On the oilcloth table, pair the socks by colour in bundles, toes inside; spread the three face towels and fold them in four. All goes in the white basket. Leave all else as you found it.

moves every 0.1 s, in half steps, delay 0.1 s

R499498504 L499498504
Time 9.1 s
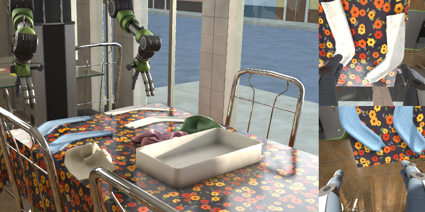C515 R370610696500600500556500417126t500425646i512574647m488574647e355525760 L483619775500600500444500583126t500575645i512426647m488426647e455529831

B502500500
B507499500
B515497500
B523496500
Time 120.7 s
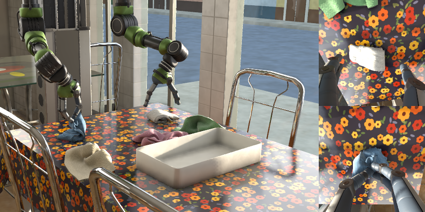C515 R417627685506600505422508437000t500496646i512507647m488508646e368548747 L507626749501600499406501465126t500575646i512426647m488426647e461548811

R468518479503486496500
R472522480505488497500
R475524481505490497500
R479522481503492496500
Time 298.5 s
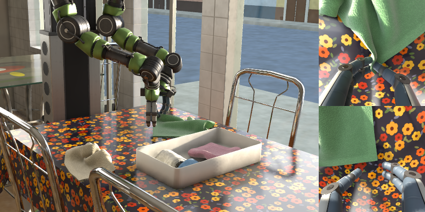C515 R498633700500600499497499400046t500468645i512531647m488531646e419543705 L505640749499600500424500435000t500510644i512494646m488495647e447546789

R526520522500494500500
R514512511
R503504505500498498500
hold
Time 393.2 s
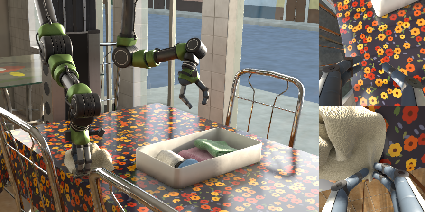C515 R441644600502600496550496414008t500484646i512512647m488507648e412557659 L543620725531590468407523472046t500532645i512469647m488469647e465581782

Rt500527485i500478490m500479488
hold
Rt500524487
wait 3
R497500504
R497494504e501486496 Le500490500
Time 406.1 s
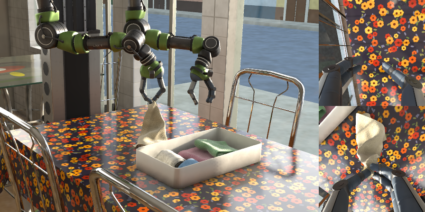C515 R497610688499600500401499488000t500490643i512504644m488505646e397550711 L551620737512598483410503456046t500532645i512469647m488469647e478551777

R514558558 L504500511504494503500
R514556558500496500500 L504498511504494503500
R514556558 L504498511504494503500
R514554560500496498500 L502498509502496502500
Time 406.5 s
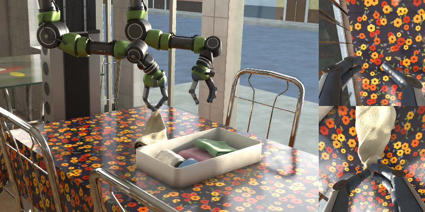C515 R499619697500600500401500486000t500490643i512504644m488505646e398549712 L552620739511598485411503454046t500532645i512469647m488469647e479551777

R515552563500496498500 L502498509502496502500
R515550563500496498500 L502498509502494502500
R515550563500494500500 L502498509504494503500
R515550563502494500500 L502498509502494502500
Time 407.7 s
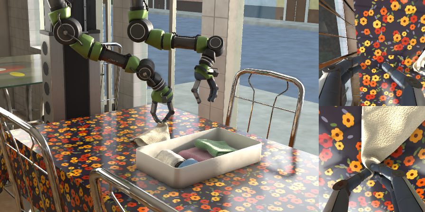C515 R506640723500600500402500479000t500490643i512504644m488505646e412546716 L553620742508599489415500447046t500532645i512469647m488469647e481550776

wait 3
L498498500
hold
hold
R498500500t500517491i500489494m500484491
R498502500t500502497i500504499m500500497
Rt500483502i500521502m500520500
R500504502t500477503i500524503m500525501
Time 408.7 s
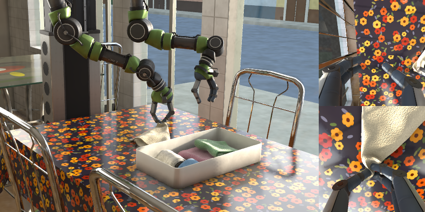C515 R506641723500600500402500478000t500490642i512507644m488507645e412546716 L553620742508599489415500447046t500532645i512469647m488469647e481550776

Rt500476503i500525502m500526501
Rt500488501i500514500m500514500
Rt500496500i500506500m500505500
R496498499
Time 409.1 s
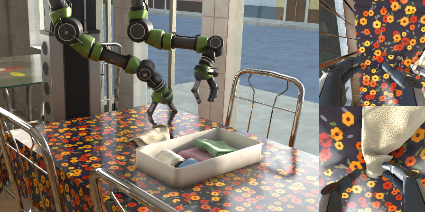C515 R507641723500600500402500478048t500466645i512532646m488532646e412546716 L553620742508599489415500447046t500532645i512469647m488469647e481550776

hold
hold
hold
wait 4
R495484503
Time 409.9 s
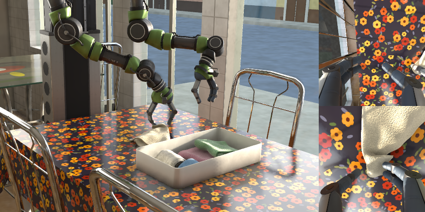C515 R506641723500600500402500479049t500466645i512532647m488532647e412546716 L553620742508599489415500447046t500532645i512469647m488469647e481550776

R493468503500496498500
R489444502500490498500
R485432495498484498500
R474438478498476500500
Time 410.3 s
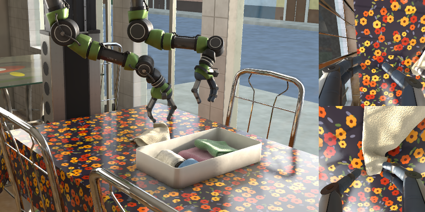C515 R505633723501600500403501474049t500466645i512532647m488532647e407548716 L553620742508599489415500447046t500532645i512469647m488469647e481550776

R464454458500470500500
R455470440500468500500
R453480433500468500500
R451488430500466500500
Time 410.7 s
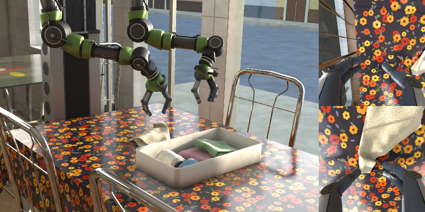C515 R500627715501600500409501459049t500466645i512532647m488532647e401549715 L553620742508599489415500447046t500532645i512469647m488469647e481550776

R452492429500466500500
R451500430500464500500
R453506431500464500500
R454516435500464502500
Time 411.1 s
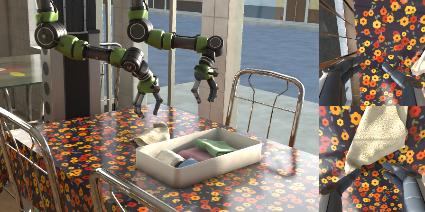C515 R491626703501600500419501441049t500466645i512532647m488532647e395550713 L553620742508599489415500447046t500532645i512469647m488469647e481550776

R456526436500464502500
R459532440498468500500
R464534447498470500500
R470530459498476500500
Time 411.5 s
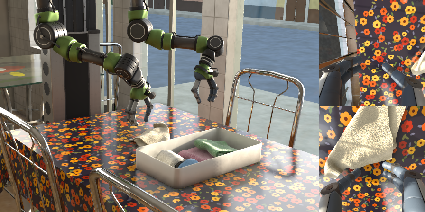C515 R484631692501600500433501425049t500466645i512532647m488532647e396550710 L553620742508599489415500447046t500532645i512469647m488469647e481550776

R478522471500482500500
R487514483
R493506492500496500500
hold
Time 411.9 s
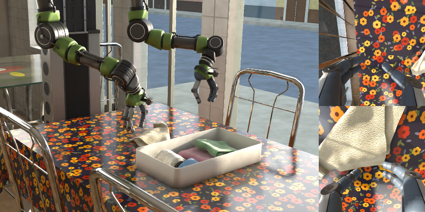C515 R481635687501600501441501419049t500466645i512532647m488532647e397549708 L553620742508599489415500447046t500532645i512469647m488469647e481550776

R498498502
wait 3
R498504500
R498510500
R500518498
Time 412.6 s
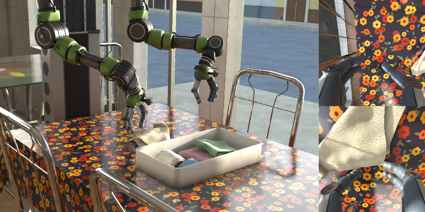C515 R481635687501600500442501419049t500466645i512532647m488532647e397549708 L553620742508599489415500447046t500532645i512469647m488469647e481550776

R500524498500500502500
R500528498
R500530498
R500524500
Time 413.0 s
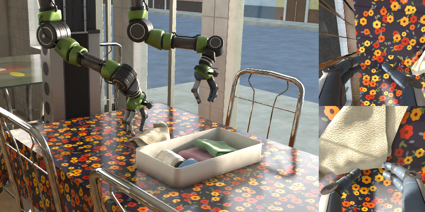C515 R481639686500600500442500419049t500466645i512532647m488532647e400549707 L553620742508599489415501447046t500532645i512469647m488469647e481550776

R500516500
R498508500
hold
hold
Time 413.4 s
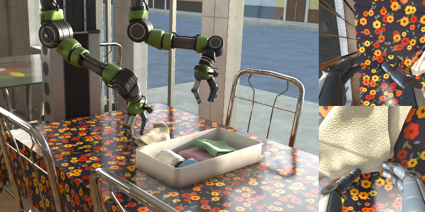C515 R482642686500600500442500419049t500466645i512532647m488532647e402548706 L553620742508599489415500447046t500532645i512469647m488469647e481550776

hold
R498500502
R498502502
R498504502
R498504500
R498504500
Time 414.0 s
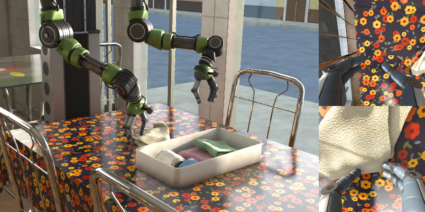C515 R481643686500600500442500419049t500467645i512532647m488532647e402548706 L553620742508599489415500447046t500532645i512469647m488469647e481550776

R498504500
hold
R498502502
hold
hold
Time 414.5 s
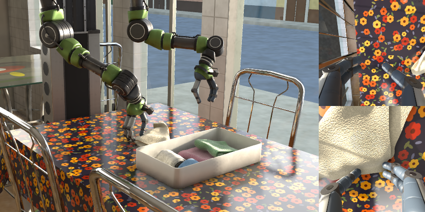C515 R482644686500600500442500419048t500467645i512532647m488532647e403548706 L553620742508599489415500447046t500532645i512469647m488469647e481550776

R500502502t500505500i500495500m500495500
R501502504
R501502506m500495500
R501502506t500505500i500495500m500495500
R503502507t500505500i500495500m500495500
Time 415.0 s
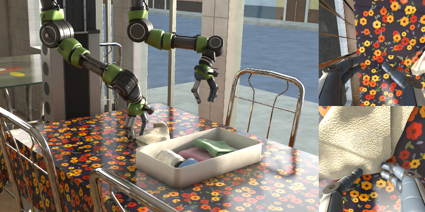C515 R482644687500600500442500419039t500471645i512528647m488527647e403548706 L553620742508599489415500447046t500532645i512469647m488469647e481550776

R502502509i500495500m500495500
R502502509t500505500i500495500m500495500
R502502509t500504500i500495500m500495500
R502502509t500504500i500495500m500495500
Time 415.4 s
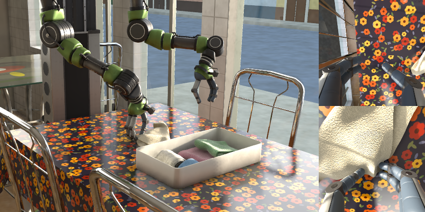C515 R483644688500600500442500419030t500476645i512524646m488522647e403548706 L553620742508599489415500447046t500532645i512469647m488469647e481550776

R502502509t500504500i500495500m500495500
R502504509t500504500i500495500m500495500
Rt500504500i500495500m500495500
R501502506t500504500i500495500m500495500
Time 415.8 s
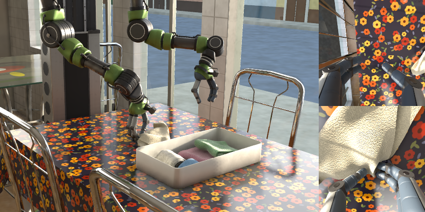C515 R484644689500600500442500419019t500482645i512519646m488517647e404548706 L553620742508599489415500447046t500532645i512469647m488469647e481550776

R499502504i500495500m500495500
Rt500504500i500495500m500495500
Ri500495500m500495500
Rt500504500i500495500m500494500
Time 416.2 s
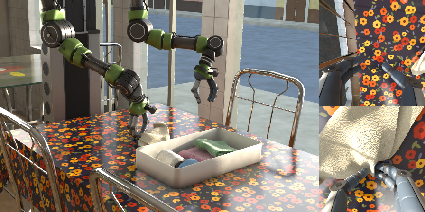C515 R484644689500600500442500419013t500484645i512515647m488512647e404548706 L553620742508599489415500447046t500532645i512469647m488469647e481550776

R496504501t500505500i500494500m500494500
Ri500494500m500494500
Rt500505500i500494500m500494500
Rt500505500i500494500m500494500
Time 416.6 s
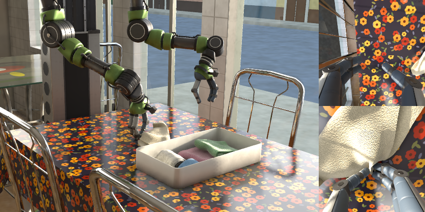C515 R484644689500600500442500419004t500487646i512510647m488506647e404548706 L553620742508599489415500447046t500532645i512469647m488469647e481550776

R496504501t500501499i500493499m500494499
R496504501t500501499i500493499
Rt500508497i500494497m500493497
Rt500519492i500487494m500486493
Rt500528485i500480489m500479488
Rt500530483i500478488m500477487
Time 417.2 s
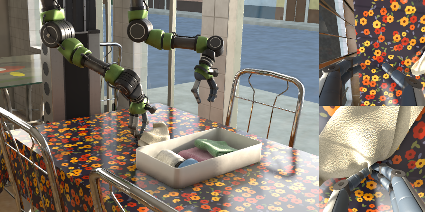C515 R484644689500600500442500419001t500488646i512507647m488504648e404548706 L553620742508599489415501447046t500532645i512469647m488469647e481550776

hold
Rt500527485
hold
Ri500479489m500485490
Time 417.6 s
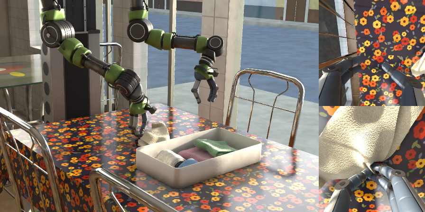C515 R484644689500600500442500419000t500492644i512506646m488497645e404548706 L553620742508599489415500447046t500532645i512469647m488469647e481550776

hold
R496492501
R494480501
R490464498500502500500
R484450497498504500500
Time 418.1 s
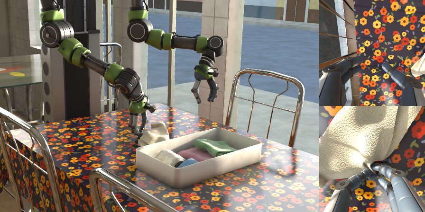C515 R484642689500600500442500419000t500493644i512506646m488496644e403548707 L553620742508599489415500447046t500532645i512469647m488469647e481550776

R476442497498506500500
R468440495500508500500
R461446492500510500500
R455454491500510500500
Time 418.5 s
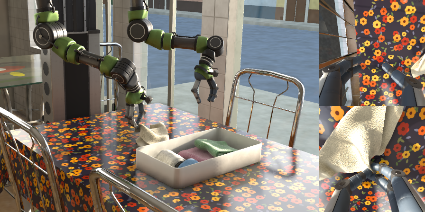C515 R480632689500600500438500421000t500493644i512506646m488496644e395550710 L553620742508599489415500447046t500532645i512469647m488469647e481550776

R449460489500510500500
R445464488500510500500
R441470490500510500500
R439474489500510500500
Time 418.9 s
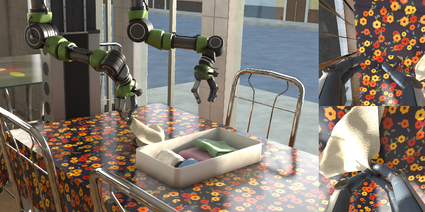C515 R471625686500600500434500425000t500493644i512506646m488496644e386551714 L553620742508599489415500447046t500532645i512469647m488469647e481550776

R437480489500510500500
R435486488500512500500
R435494490500512502500
R435498490500510502500
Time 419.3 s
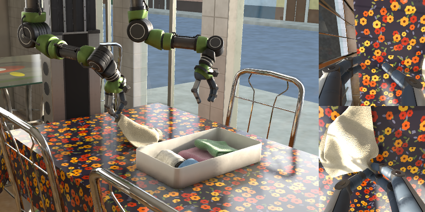C515 R460622684500600500429500430000t500493644i512506646m488496644e378550719 L553620742508599489415500447046t500532645i512469647m488469647e481550776

R435500490500510500500
R433500490500508500500
R432504492500508500500
R432506492500508502500
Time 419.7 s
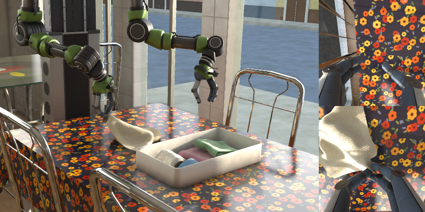C515 R449622683500600500425500434000t500493644i512506646m488496644e372549725 L553620742508599489415500447046t500532645i512469647m488469647e481550776

R434508492498510500500
R434508492498508500500
R438510495500508500500
R444510494500506502500
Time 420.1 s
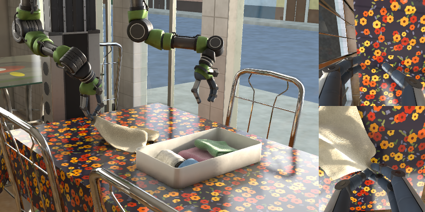C515 R438623681501600500421500438000t500493644i512506646m488496644e368548732 L553620742508599489415501447046t500532645i512469647m488469647e481550776

R454512496
R464510497500504502500
R478506499
hold
